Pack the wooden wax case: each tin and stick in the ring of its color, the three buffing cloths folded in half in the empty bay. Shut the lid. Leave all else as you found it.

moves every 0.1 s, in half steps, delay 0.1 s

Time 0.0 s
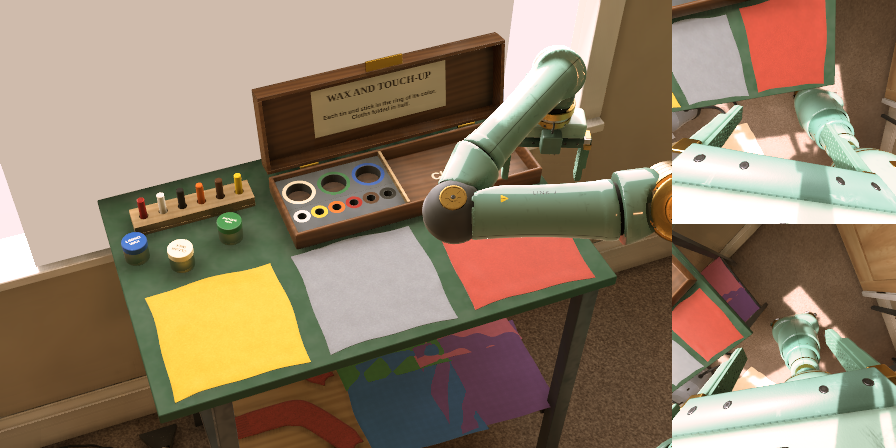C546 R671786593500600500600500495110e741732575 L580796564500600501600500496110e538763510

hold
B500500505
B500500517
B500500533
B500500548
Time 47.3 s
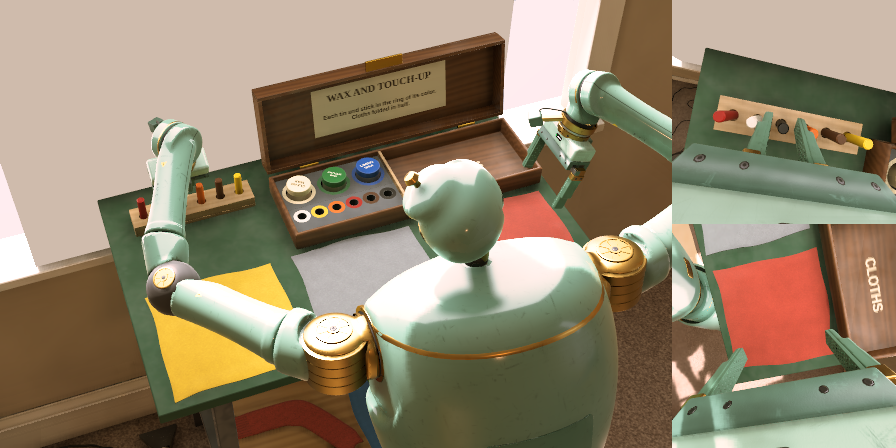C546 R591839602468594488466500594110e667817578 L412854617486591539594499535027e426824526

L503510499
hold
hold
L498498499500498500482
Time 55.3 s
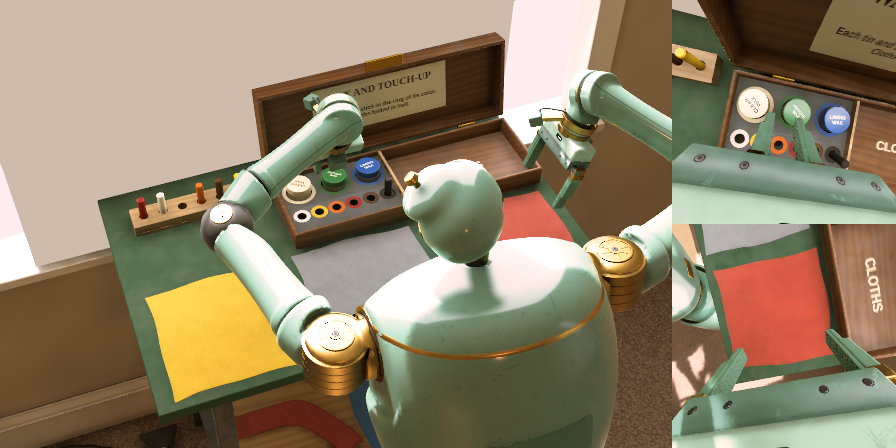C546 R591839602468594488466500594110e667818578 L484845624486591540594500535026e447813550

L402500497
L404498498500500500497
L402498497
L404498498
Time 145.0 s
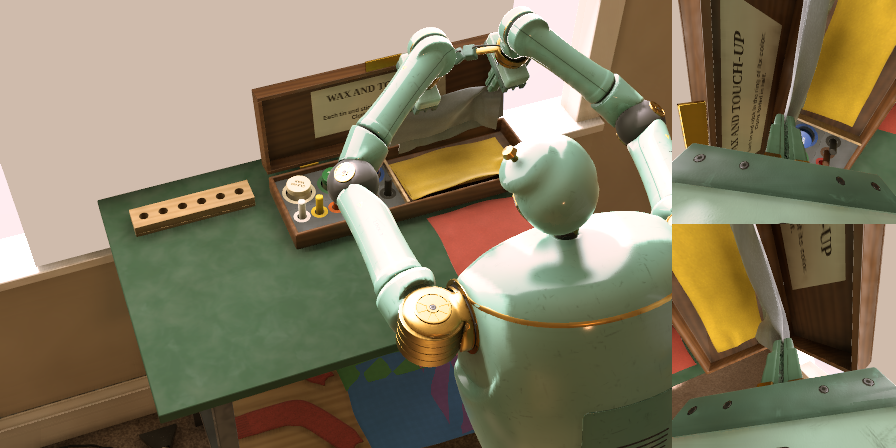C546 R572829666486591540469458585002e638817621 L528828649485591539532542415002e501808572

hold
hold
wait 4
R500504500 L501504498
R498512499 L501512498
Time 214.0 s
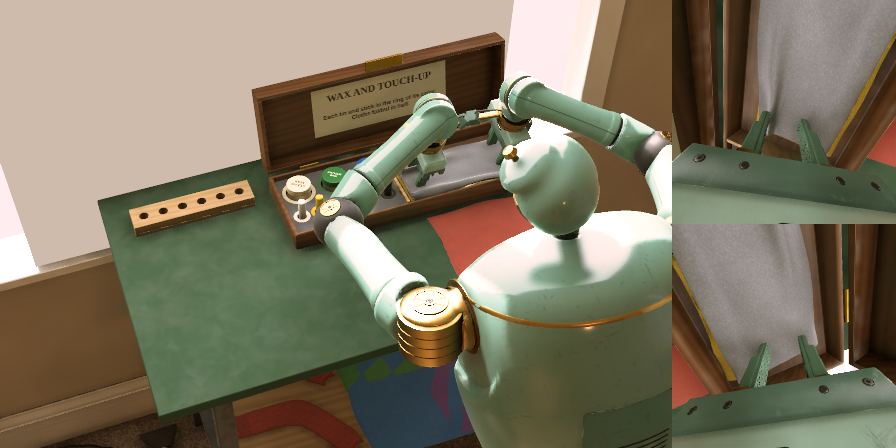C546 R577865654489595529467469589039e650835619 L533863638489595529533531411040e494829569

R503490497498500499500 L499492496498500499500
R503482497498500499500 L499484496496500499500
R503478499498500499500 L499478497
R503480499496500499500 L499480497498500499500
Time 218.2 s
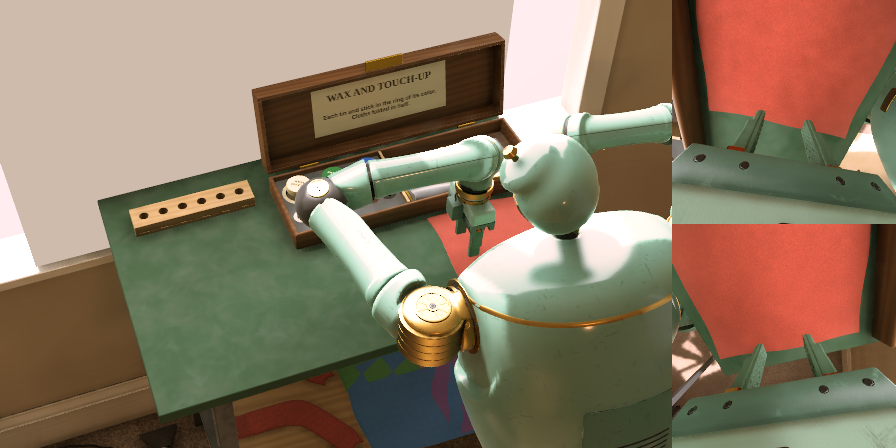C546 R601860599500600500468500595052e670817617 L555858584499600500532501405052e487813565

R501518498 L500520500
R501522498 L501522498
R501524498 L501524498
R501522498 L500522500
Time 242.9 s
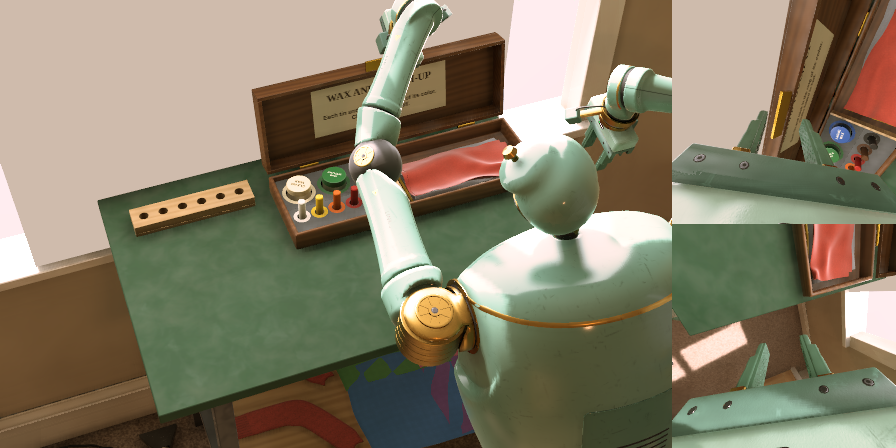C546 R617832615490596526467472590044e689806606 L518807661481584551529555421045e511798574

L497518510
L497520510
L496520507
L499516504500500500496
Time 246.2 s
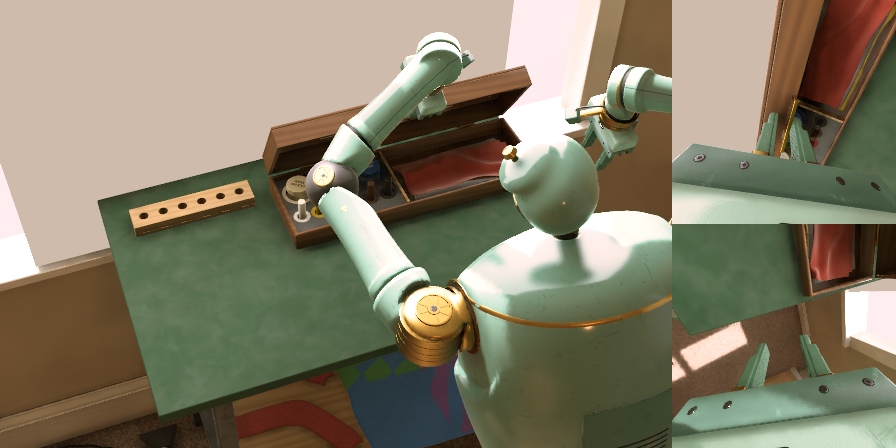C546 R616832615490596526467472590044e689806606 L528816635483587546530549418018e492804567

hold
L500496500
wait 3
L501500496502500501506
L502502494506500502517
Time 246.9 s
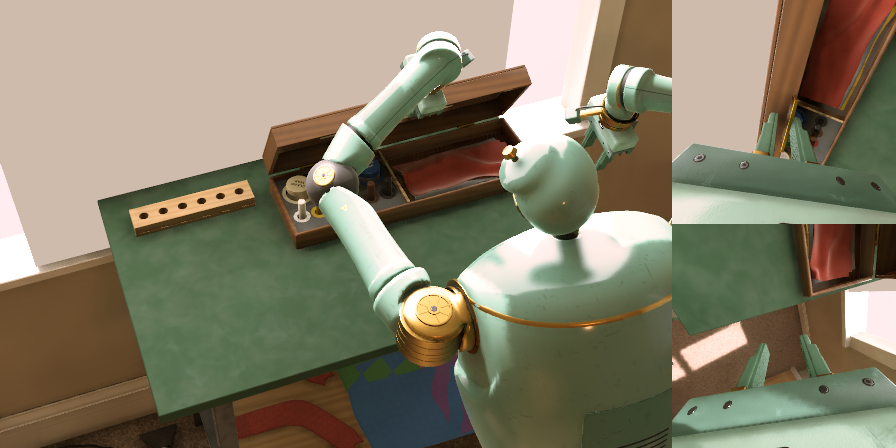C546 R616832615490596526467472590044e689806606 L528816635483587546530549418018e492804567

L503506490508500502500
L504506489510502503513
L504506489510500503500
L504508489510500503511
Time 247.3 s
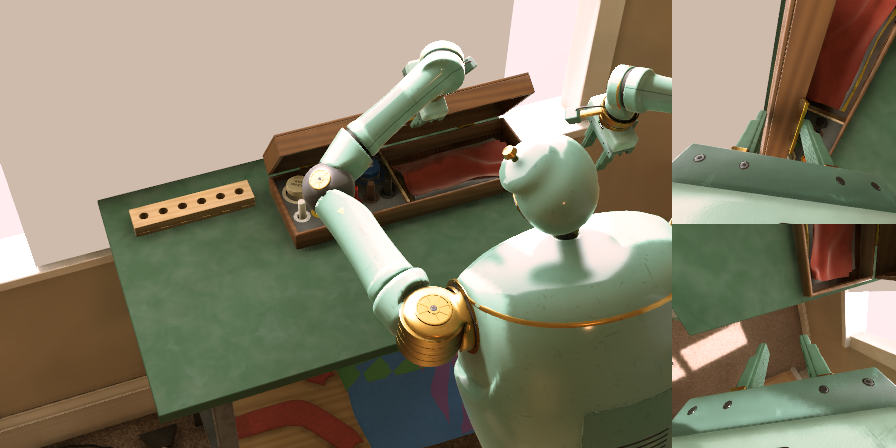C546 R616832615490596526467472590044e689806606 L529817633481584551529554421049e490806566

L504512487511500504500
L506516483511500504512
L507522477511500506500e487524494
L508526475513500506506e487526494
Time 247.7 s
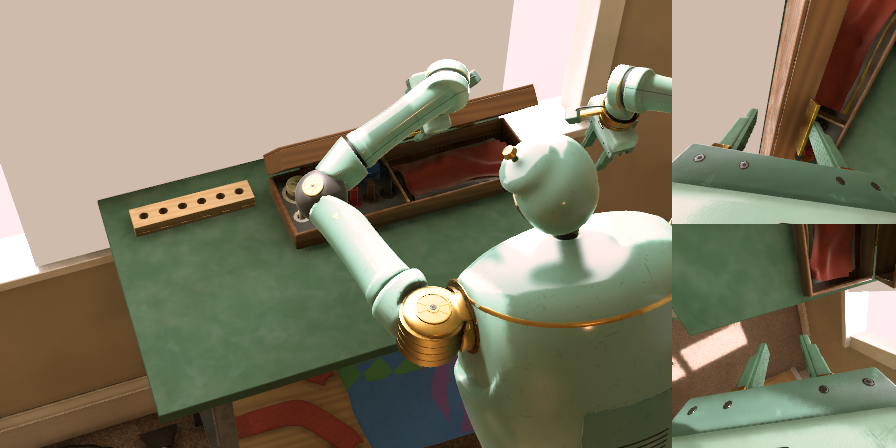C546 R616832615490596526467472590044e689806606 L530820630479579557528561426072e487808565

L509526478511500504500
L509530478510500503504
L509532480508500502500
L507532479508502502500
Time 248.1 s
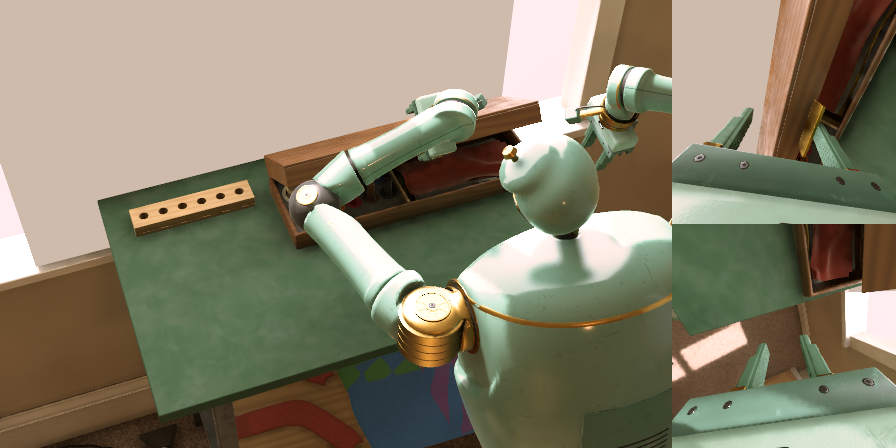C546 R616832615490596526467472590044e689806606 L532826625476573564526568432083e484813563

L506530483508500502500
L505530485505500504500
L504528489503500503500
L504528489504500501504
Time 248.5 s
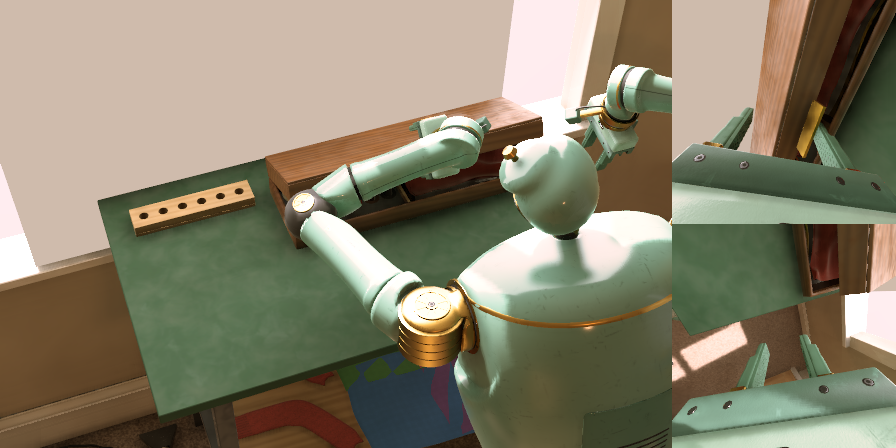C546 R616832615490596526467472590044e689806606 L533833622475569568524573435083e482818562

L503528490504500501500
L503526490504500501497e501528498
L503524490504500501500e501526498
L502520492504500501500
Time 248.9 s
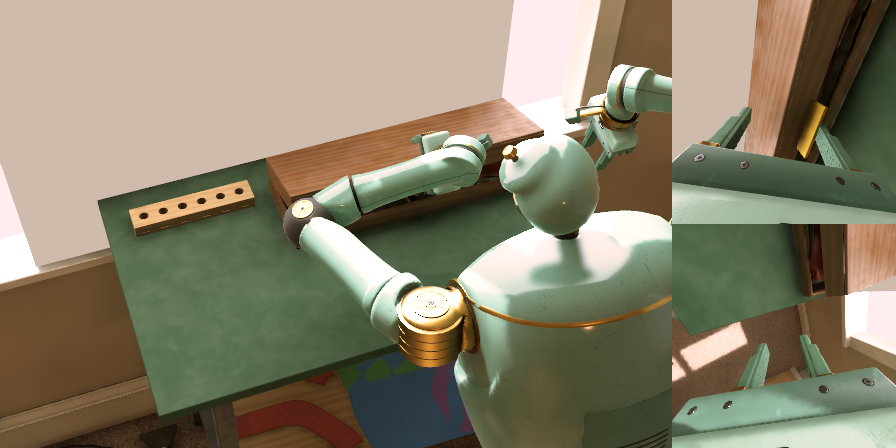C546 R617832615490596526467472590044e689806606 L534840619474567570523575438086e482823561

L501518496
L501516496
L501514496502500501500
L501514496
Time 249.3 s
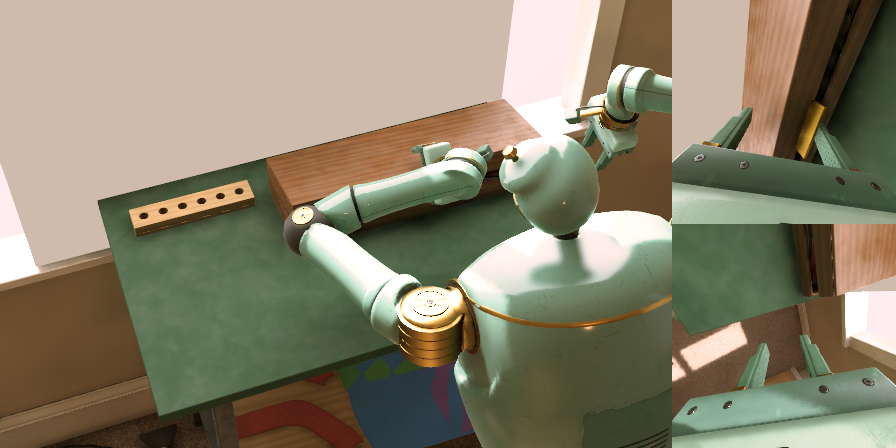C546 R616832615490596526467472590044e689806606 L534844618473565571523576439085e481826561

L501514496
L501514498501500503500
L501510498
L501506498500500500500
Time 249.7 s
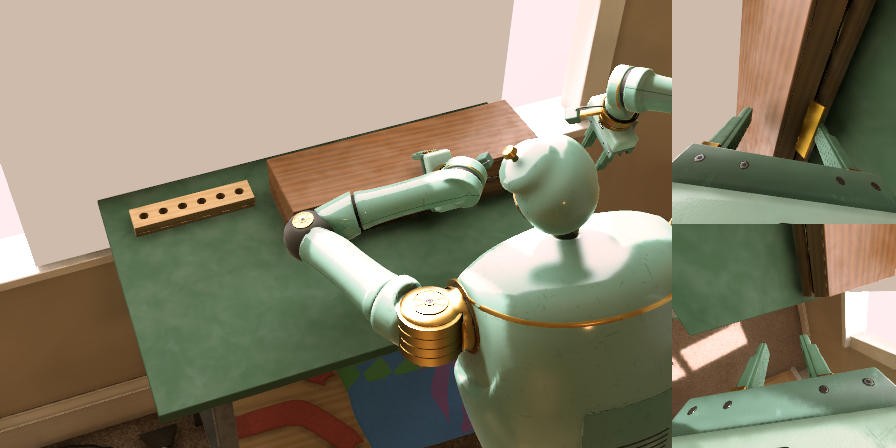C546 R616832615490596526467472590044e689806606 L534848618473564572522577440085e481829560

L501508498
L501506498
L501506498
L501506498
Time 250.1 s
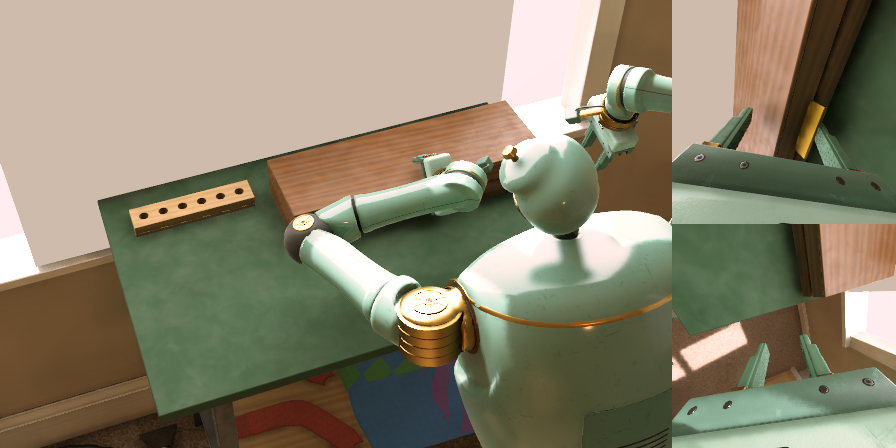C546 R616832615490596526467472590044e689806606 L534850618473564572522577440085e481831560

L501504496
L502502494
hold
hold
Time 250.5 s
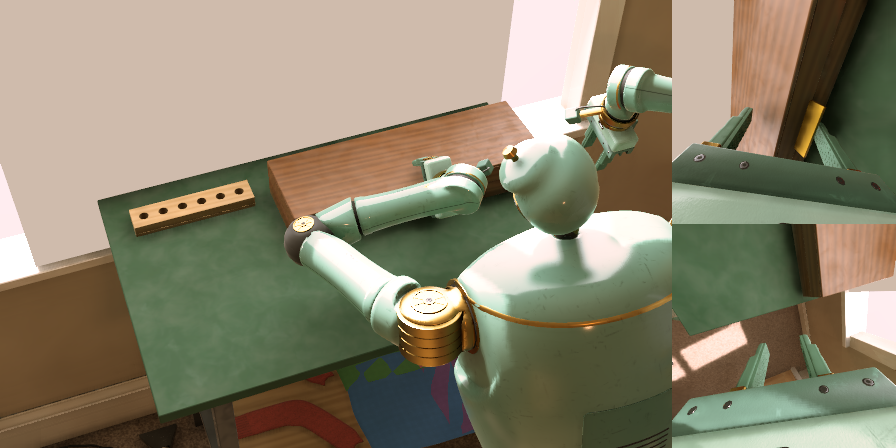C546 R616832615490596526467472590044e689806606 L535852617473564572522577440085e481831560

hold
L502496492
L506494483
L507492479
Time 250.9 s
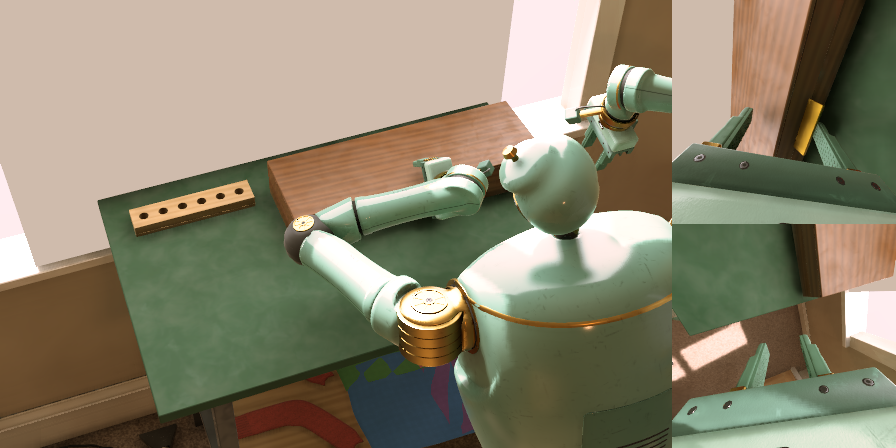C546 R616832615490596526467472590044e689806606 L535851616473564572522577440084e481831560

L505488478
L502482473496500499500
L501478471492500498500
L500472468490500497500
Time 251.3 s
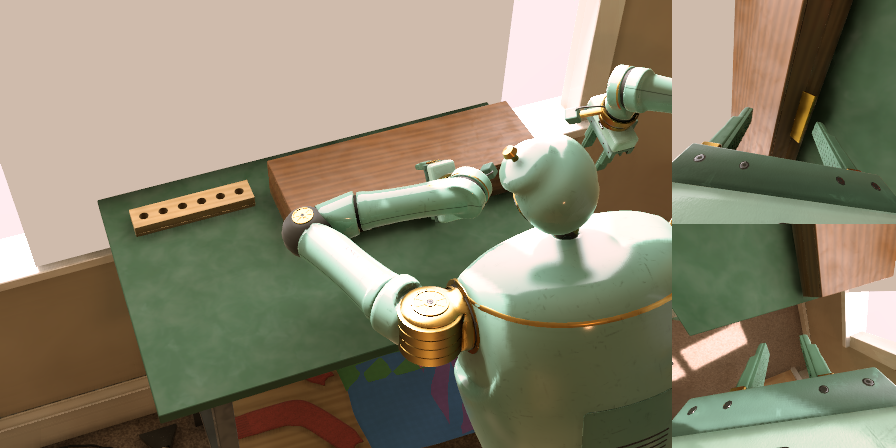C546 R616832615490596526467472590044e689806606 L536848611474565571523576439084e481826560

L499468466489500496500
L493466462485500495500
L490464461483500494500e485452482
L486464460483498494500e482458479
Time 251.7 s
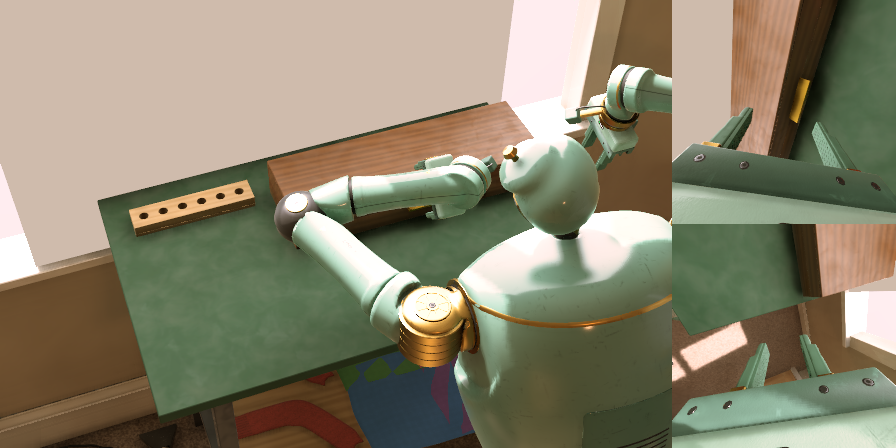C546 R616832615490596526467472590044e689806606 L535841603476573565525569432084e478815558

L482464458482498492500e478454470
L483466461482500492500e479460468
L485468463483500494500e483470474
L487474470487500496500e487470475
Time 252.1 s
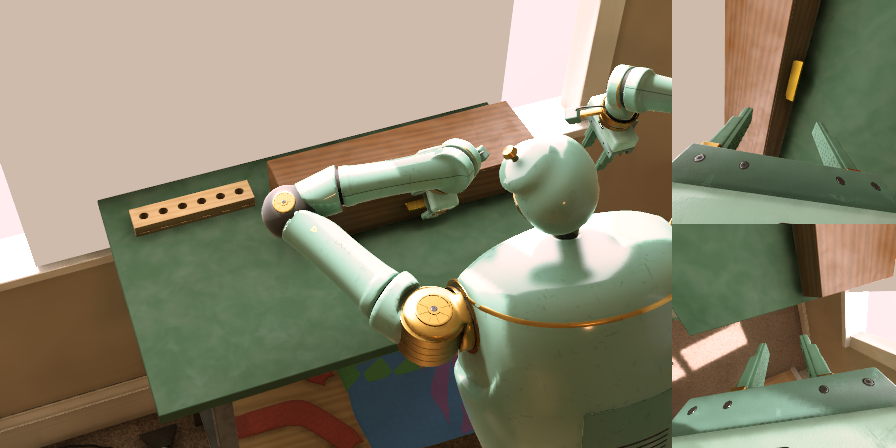C546 R616832615490596526467472590044e689806606 L531834594480582554528558424084e474805552

L488480477489500496500e492478480
L493484483490500497500
L495488488494500498500
L498494493
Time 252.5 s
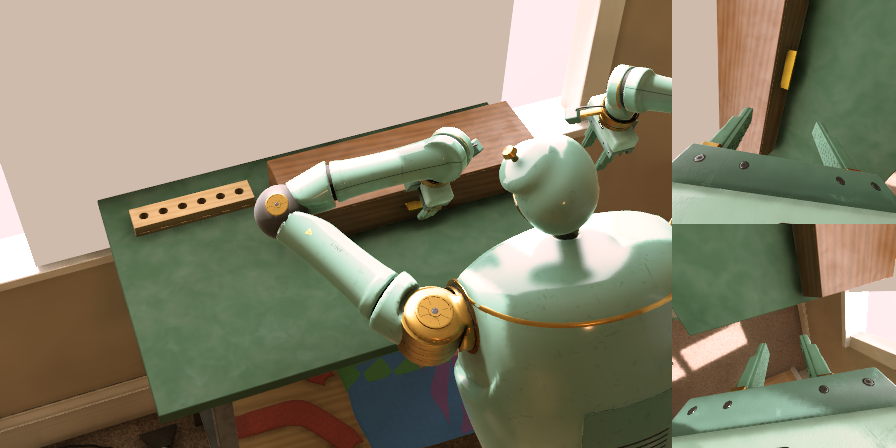C546 R616832615490596526467472590044e689806606 L529830590483586548530551419084e471801548

L499496497
hold
hold
L501500498
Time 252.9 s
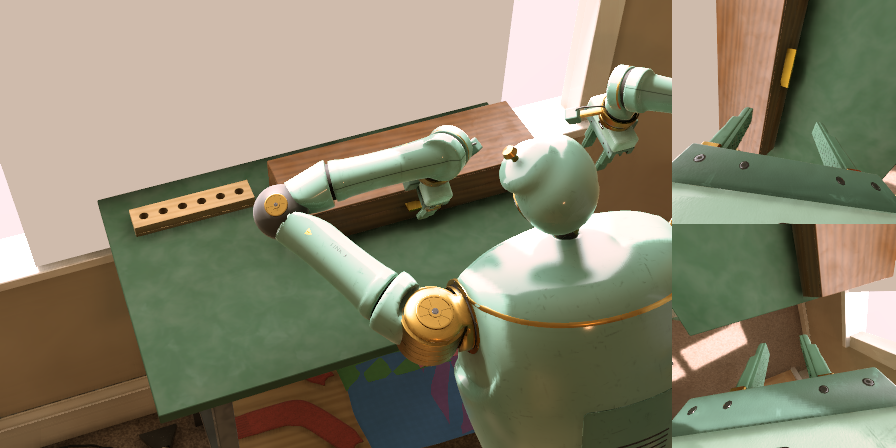C546 R616832615490596526467472590044e689806606 L529829589483586547530550419084e471800547

hold
hold
hold
hold
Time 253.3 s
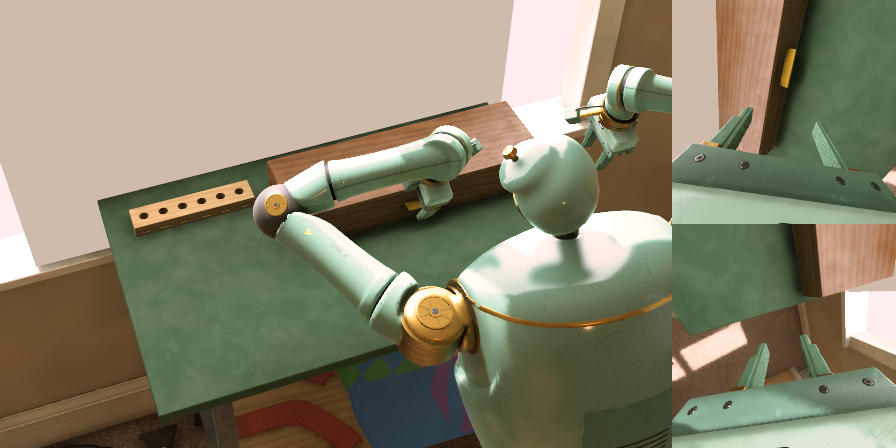C546 R616832615490596526467472590044e689806606 L529829589482586547530551419084e471800547

hold
hold
hold
hold
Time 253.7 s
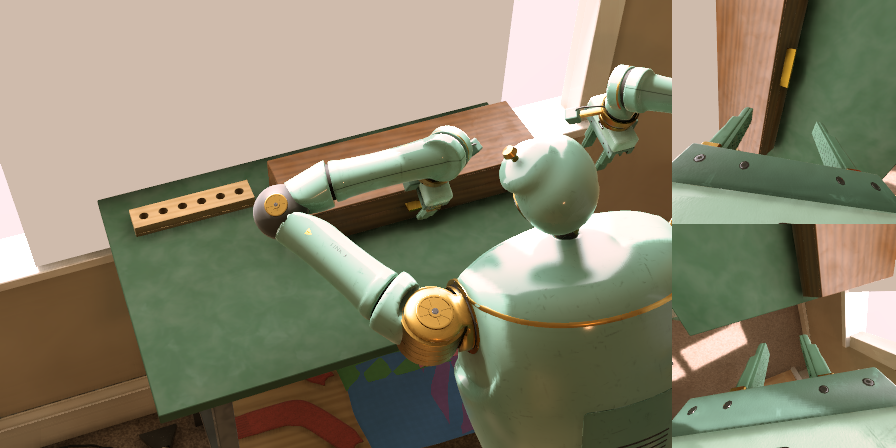C546 R616832615490596526467472590044e689806606 L529829589482586547530551419084e471800547

done
